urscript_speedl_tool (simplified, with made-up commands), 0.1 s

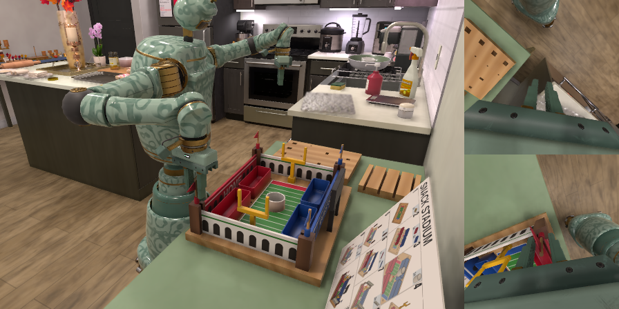R -94 419 701, -1 100 -1, -81 0 59, 27. L 220 300 1471, -1 100 0, -4 0 100, 15. Base. Camera 566, 0 41 91, 100 0 0

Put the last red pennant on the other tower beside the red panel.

right: speedl(in_tool([0.006, 0.003, -0.123, 0.00, 0.00, 0.00]), a=5)
right: rq_move(192)
left: speedl(in_tool([0.000, 0.000, 0.000, 0.00, 0.00, 0.00]), a=5)
left: rq_move(219)
set_base([0.000, 0.000, 0.00])
